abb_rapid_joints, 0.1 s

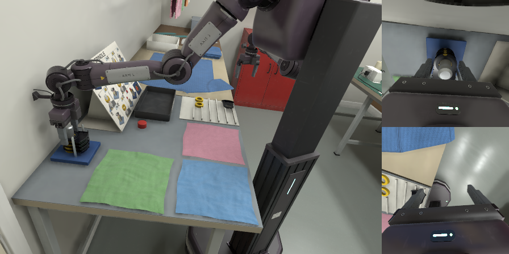R joints 14 -9 17 87 -57 -105 41, 494 -213 148, 0 0 -100, 0 -100 0, 110. L joints 12 28 70 53 17 -83 -26, 225 724 80, 0 0 -100, 89 -46 0, 68. Torso joints 900. Base. Camera -538 678 606, 73 -41 -55, -42 -90 12
T_ROB_R: MoveAbsJ [14.4,-8.8,17.2,86.8,-56.8,-104.9,41.1], vmax, fine, tool0;
T_ROB_R: g_MoveTo 110.0;
T_ROB_L: MoveAbsJ [12.2,27.8,69.5,53.5,16.7,-83.3,-25.7], vmax, fine, tool0;
T_ROB_L: g_MoveTo 68.1;
Set_torso [899.9];
Set_base [0.0,0.0,0.0];

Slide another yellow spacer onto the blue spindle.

T_ROB_R: MoveAbsJ [14.4,-8.8,17.2,86.9,-56.8,-104.9,41.0], vmax, fine, tool0;
T_ROB_L: MoveAbsJ [11.6,27.3,69.1,56.4,17.3,-85.6,-25.8], vmax, fine, tool0;
Set_base [0.0,-0.1,0.0];
